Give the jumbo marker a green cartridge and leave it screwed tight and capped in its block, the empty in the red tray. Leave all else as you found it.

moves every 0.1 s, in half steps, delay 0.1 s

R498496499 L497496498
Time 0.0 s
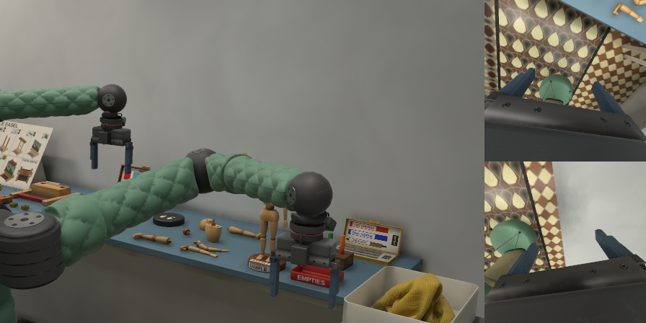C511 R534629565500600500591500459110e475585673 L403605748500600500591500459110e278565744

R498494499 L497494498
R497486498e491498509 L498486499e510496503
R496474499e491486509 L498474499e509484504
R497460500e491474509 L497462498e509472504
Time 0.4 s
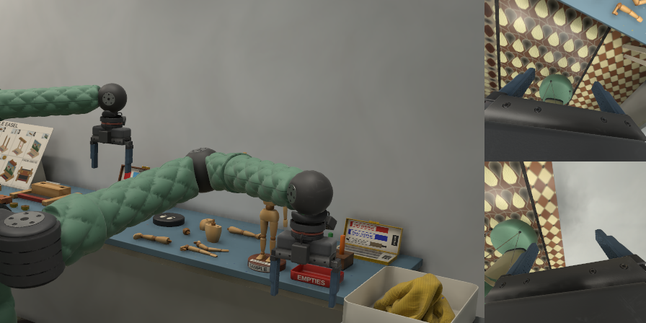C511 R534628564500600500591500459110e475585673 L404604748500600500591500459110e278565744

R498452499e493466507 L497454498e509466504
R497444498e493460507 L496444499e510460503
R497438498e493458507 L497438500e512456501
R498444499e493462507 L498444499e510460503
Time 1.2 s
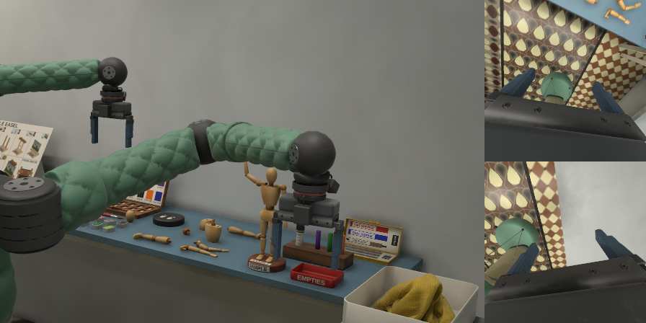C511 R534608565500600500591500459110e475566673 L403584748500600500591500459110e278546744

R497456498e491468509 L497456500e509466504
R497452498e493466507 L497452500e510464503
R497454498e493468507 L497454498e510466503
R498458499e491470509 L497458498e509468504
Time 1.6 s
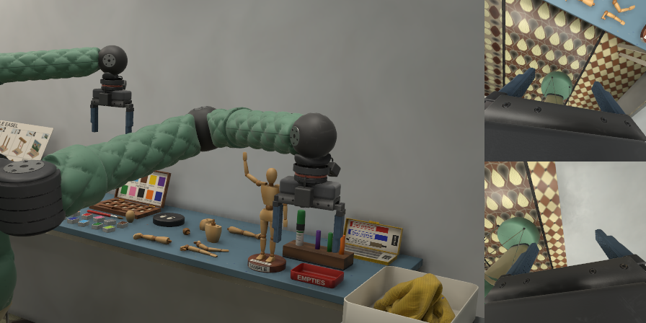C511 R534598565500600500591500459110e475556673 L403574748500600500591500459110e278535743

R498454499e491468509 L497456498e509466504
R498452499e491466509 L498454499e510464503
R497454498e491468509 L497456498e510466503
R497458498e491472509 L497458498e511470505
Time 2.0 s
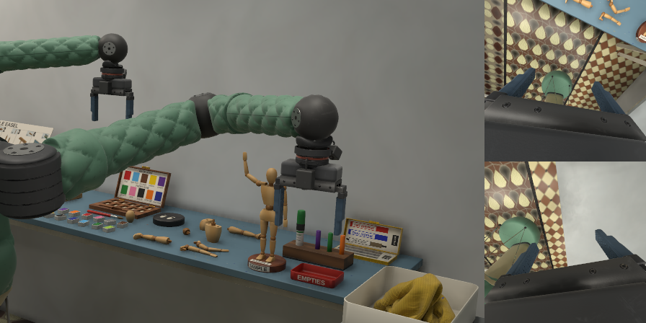C511 R534591565500600500591500459110e475549673 L404567748500600500591500459110e278529743

R496454499e491468509 L496456499e511466505
R497454500e490466510 L497454500e510462503
R498456499e491468509 L497456498e510464503
R497468498e493476510 L497468498e511474505
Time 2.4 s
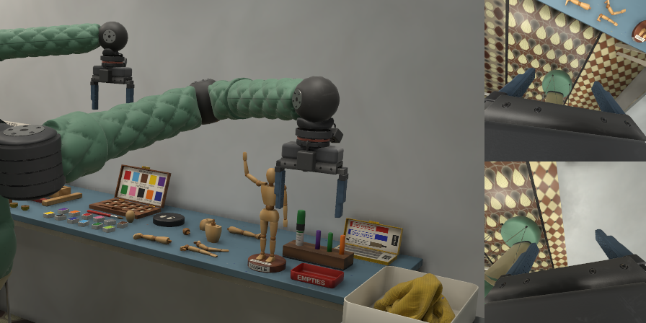C511 R534582565500600500591500459110e475540673 L403558748500600500591500459110e278520744

R497476498e493486510 L497478498e511484505
hold
hold
hold
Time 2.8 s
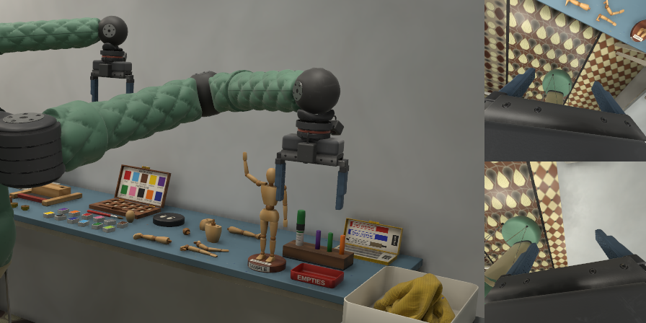C511 R534579565500600500591500459110e475536673 L403555748500600500591500459110e278515744

hold
L497494498
hold
B501500500
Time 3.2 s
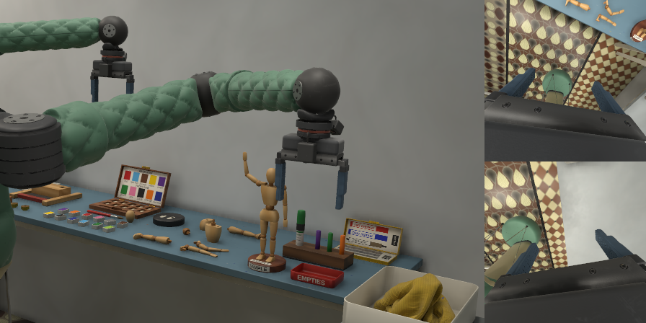C511 R534579565500600500591500459110e476536673 L403555748500600500591500459110e278515744

B503499501
B506498502
B509497503
B511497503
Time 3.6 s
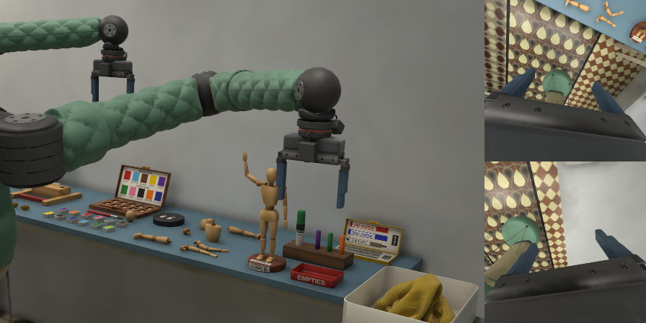C511 R535579566500600500591500460110e476536674 L404555749500600500592500460110e278515745

B513497503
B514496504
B517495505
B519495506
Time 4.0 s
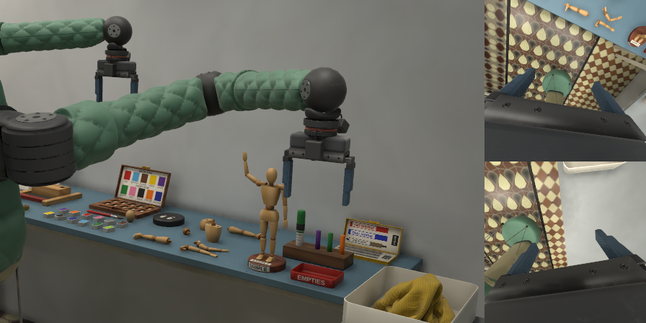C511 R539579573500600500592500461110e478536679 L406555755500600500592500461110e280515748

B521494506
B522494506
B524493506
B526493507
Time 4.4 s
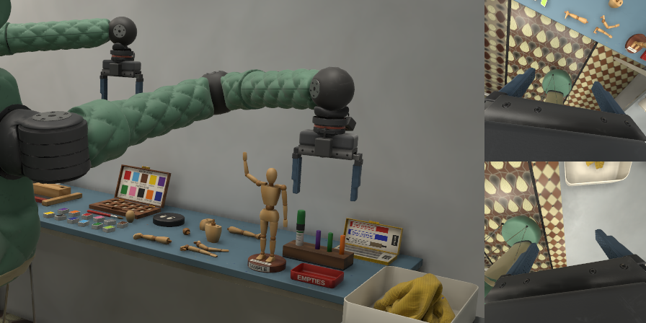C511 R545579584500600500593500462110e482536689 L408555763500600500593500462110e283515754

B527492508
B530492509
B531491509
B531492509
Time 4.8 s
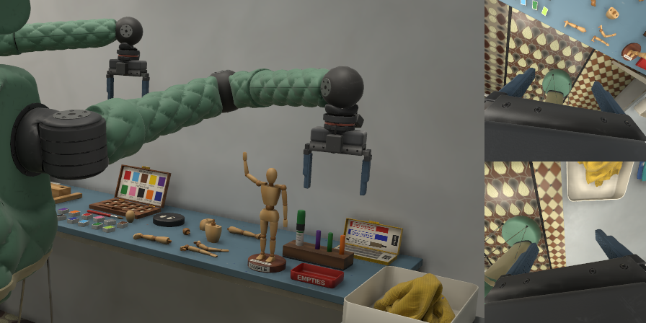C511 R552579598500600500593500464110e487536701 L412555774500600500593500464110e286515762

B532491509
B534491509
B534491509
B534491510
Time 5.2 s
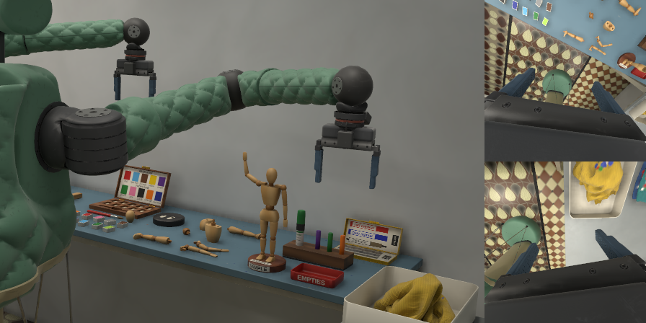C511 R560579614500600500594500467110e492535715 L415555786500600500594500467110e290515771

B534490510
B535490510
B536490510
B535490510
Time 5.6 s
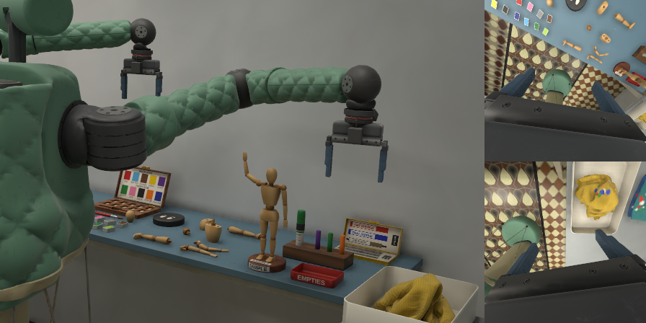C511 R568579632500600500595500469110e498535731 L418555800500600500595500469110e294515781

B535490510
B535491510
B533491509
B534491509
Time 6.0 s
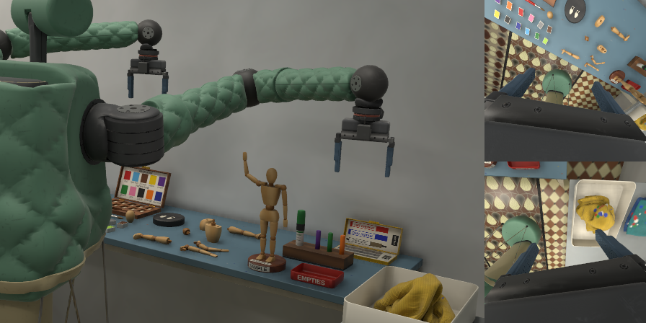C511 R576579650500600500596500472110e502536747 L422555814500600500596500472110e297515791

B532491509
B532491509
B530491509
B529492509
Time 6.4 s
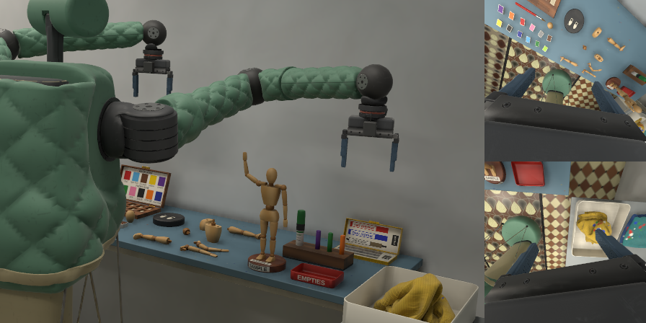C511 R582579667500600500597500475110e507535762 L424555827500600500597500475110e300515801

B528493508
B526493507
B525493507
B522494507
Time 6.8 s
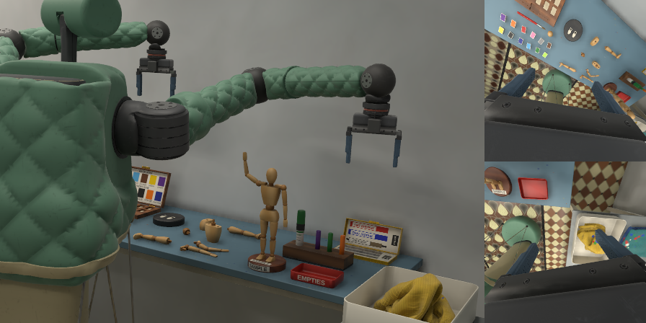C511 R587579681500600500597500477110e510535776 L426555838500600500597500477110e302515810

B521494506
B519495505
B517495504
B515496504
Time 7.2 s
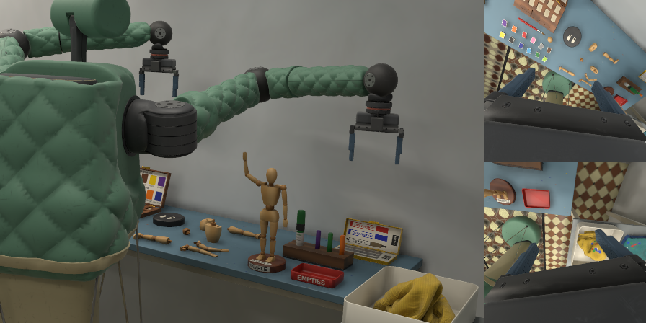C511 R591579692500600500598500478110e512535785 L427555846500600500598500478110e304515816

B512496504
B510497503
B508498502
B506499502
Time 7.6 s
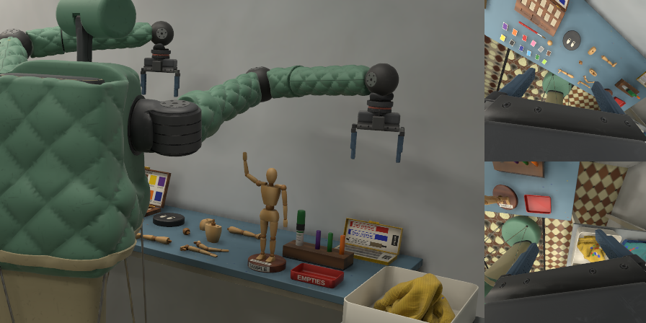C511 R593579699500600500598500479110e514535791 L427555851500600500598500479110e305515820

B504499501
hold
hold
hold
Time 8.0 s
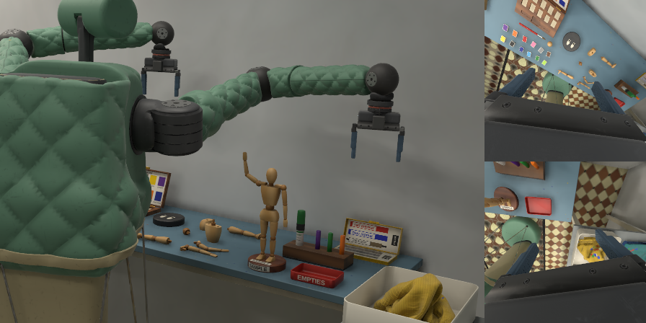C511 R594579700500600500598500480110e514535794 L428555852500600500598500480110e306515821

hold
hold
hold
E497504
E486524
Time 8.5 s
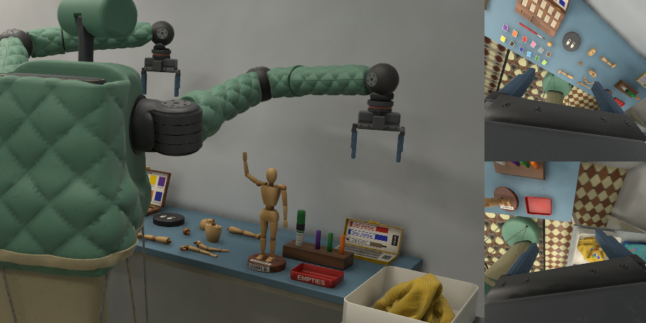C511 R594579700500600500598500480110e514535794 L428555852500600500598500480110e306515821

E467554
E449585
E439600
E443594
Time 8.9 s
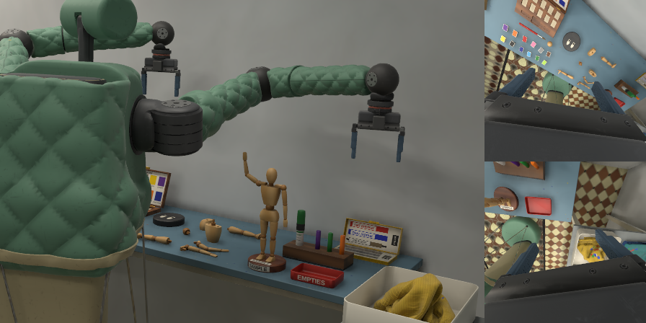C511 R594579700500600500598500480110e514535794 L428555852500600500598500480110e306515821

E460566
hold
hold
hold
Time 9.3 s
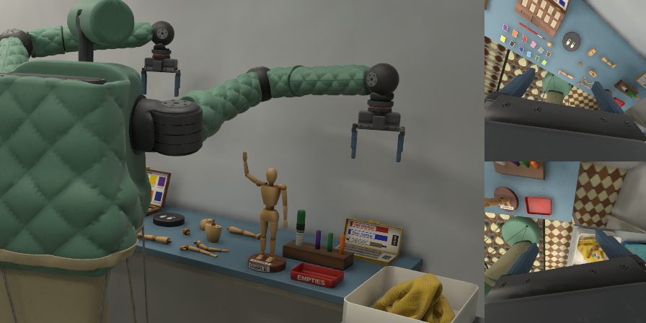C511 R594579700500600500598500480110e514535794 L428555852500600500598500480110e306515821

hold
hold
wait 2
Re484484504
Re477454500
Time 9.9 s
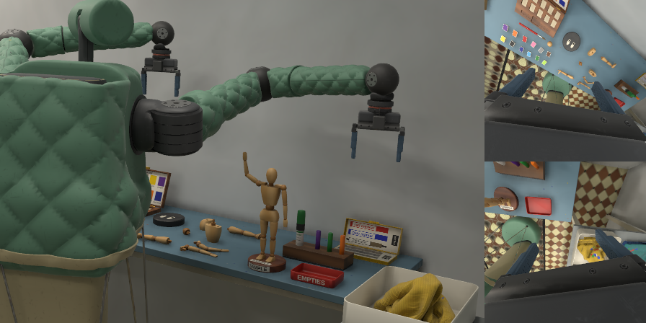C511 R594579700500600500598500480110e514535794 L428555852500600500598500480110e306515821

Re471436497
Re472432493
Re471428490
Re475432488
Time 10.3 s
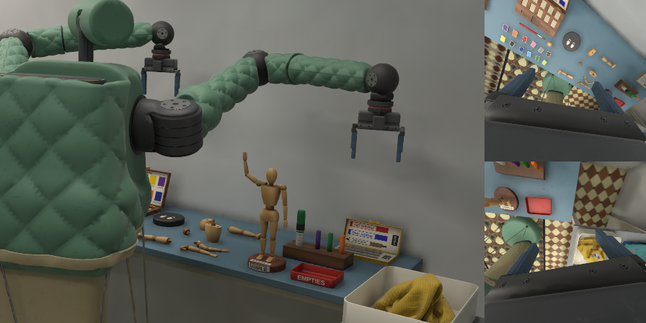C511 R594579700500600500598500479110e511522792 L428555852500600500598500480110e306515821

Re475438488
Re475436483
Re479448485
R497496498
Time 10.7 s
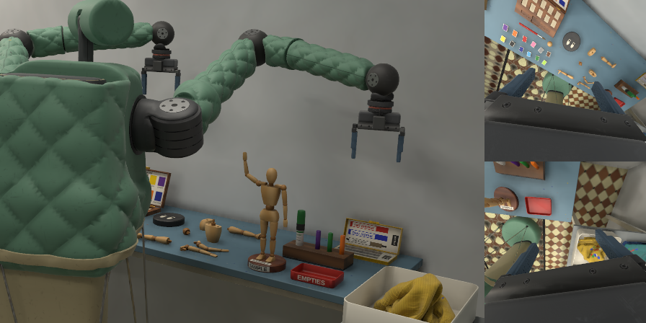C511 R594579700500600500598500480110e507503786 L428555852500600500598500480110e306515821

hold
hold
hold
hold
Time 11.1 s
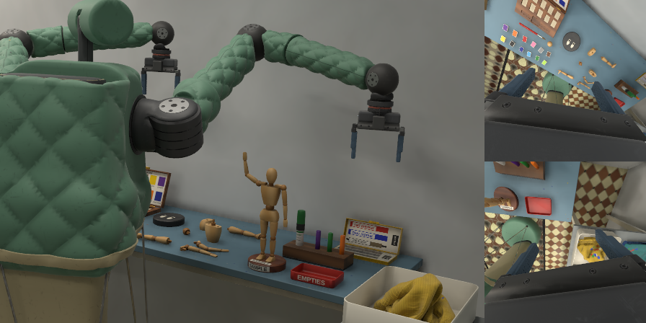C511 R594579700500600500598500480110e507503786 L428555852500600500598500480110e306515821

R498496496500500500460 L501500494501502498460
R498496496500500500460 L525520480505512491460
R497496498500500500460 L555544465507522483460
R497496498500500500460 L575560454510530478460
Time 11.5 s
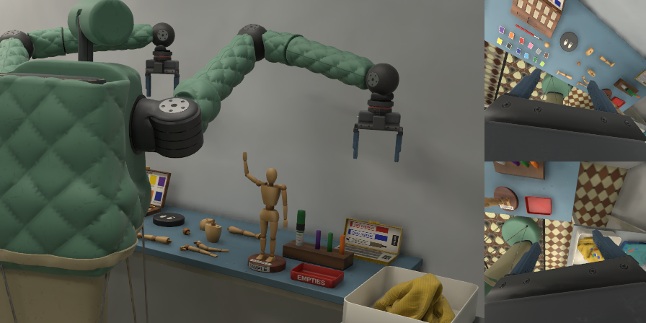C511 R594579700500600500598500480089e507503786 L431558850503600502597497474080e306516822

R498498499500500500472 L579564451511530477480e529550522
L579562451511530477500
L577560450511532477500
L577560450511532477500
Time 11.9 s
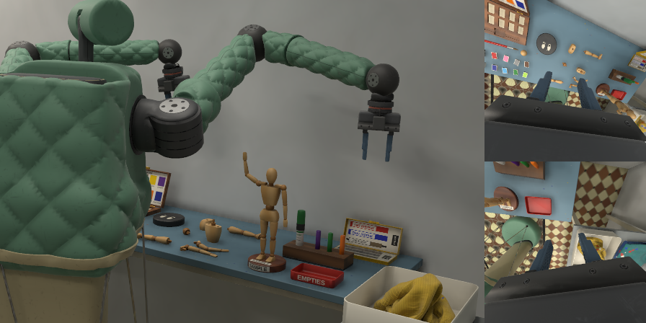C511 R594579700500600500598500480050e507503786 L448571840520598507588486454050e311525826

Re491500504 L571556453511528477500e533558519
Re486474492 L543534470506518485500
Re483450481 L515512486
Re481440473
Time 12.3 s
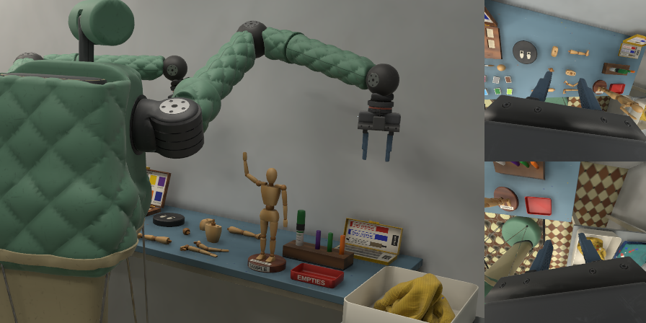C511 R594580700500600500598500480050e506500784 L460581833533594508576479439050e316534829

Re482440471
R497496498e484442468
Re487444467
Re488446465
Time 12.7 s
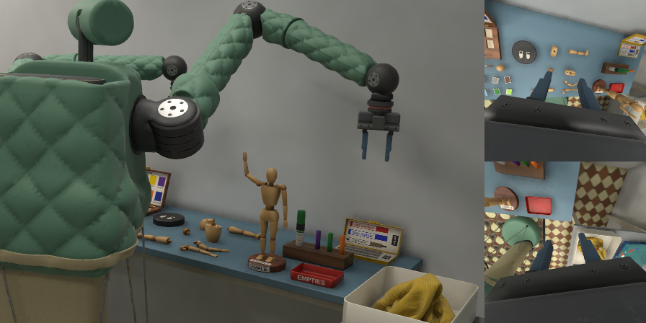C511 R594579700500600500598500480050e504485777 L460581833533594508576479439050e316534829

Re489448463
Re491450460
Re491452460
Re492454458
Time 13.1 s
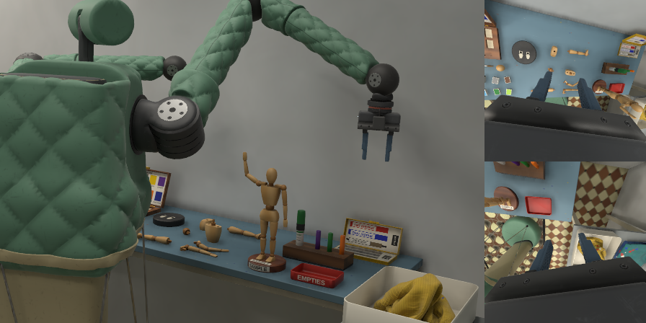C511 R594579700500600500598500480050e502472767 L460581833533594508576479439050e316535829

Re495456458
Re496460459
Re498462455 L498496499
Re498464455
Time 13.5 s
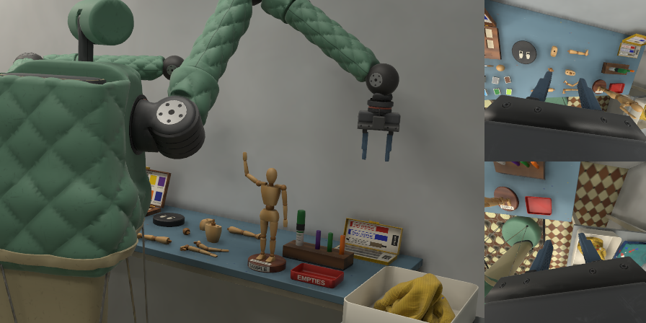C511 R594579700500600500598500480050e501461756 L460581833533594508576479439050e316534829

Re498466455 L499498497
R488506514500508500500e494488487 L521514484502508492500
R477522535500520500500 L550540466507520483500
R468534555500528500500 L570558455510528478500
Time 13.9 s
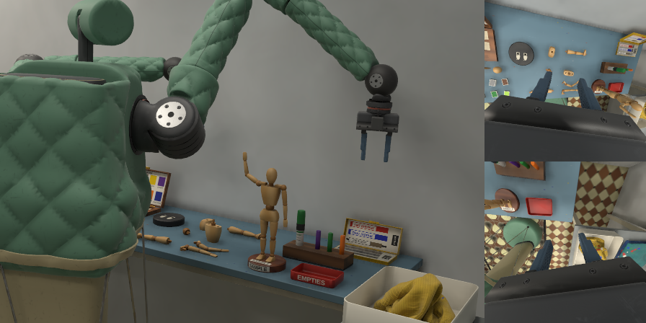C511 R593580702500600500597500476050e500453746 L463583831536593508573477436050e317536829

R466540563500530500500 L578562453511530477500e545566514
R463542564501532498500 L580560449511532477500e549564512
R462540561501534498500e466546566 L578556446511532477500
R460540560500534500500e464548567 L577556443512532475500
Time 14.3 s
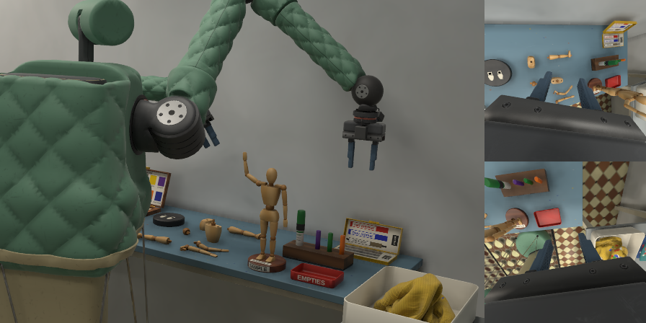C511 R586589715500600500589500455050e495460758 L480596822552586505554472420050e325547832

R460538560502534501500 L576556445512530475500
R462540561502532501500 L575558446511530477500
R464540562500532500500 L577558447511530477500
R464540562500532500500 L576558449511530477500e553580496
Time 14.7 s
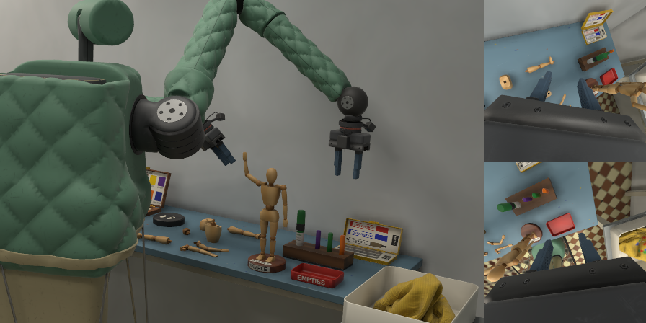C511 R579598728500600500576500435050e487469769 L496608811565576499530472409050e335562833

R461540563501534498500 L575558446511532477500e555578493
R462538561501532498500 L572554447511530477500e554574490
R462540561502532501500 L574556444511530477500e561572487
R462540561502534501500 L574560444511530477500e563572483
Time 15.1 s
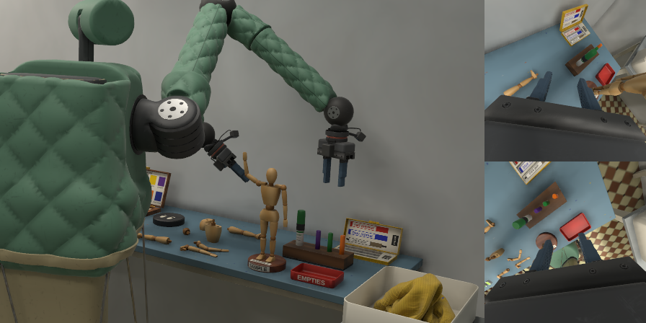C511 R571607741500600500559499419050e477478780 L512621800575565489505477403050e346576832

R464538562500534500500 L573556445511530477500e564564482
R461540563500532500500e454554540 L573558445511530477500e565560480
R461540563500532500500e454552536 L572560447511530477500
R465538561503532499500 L562562453511530477500
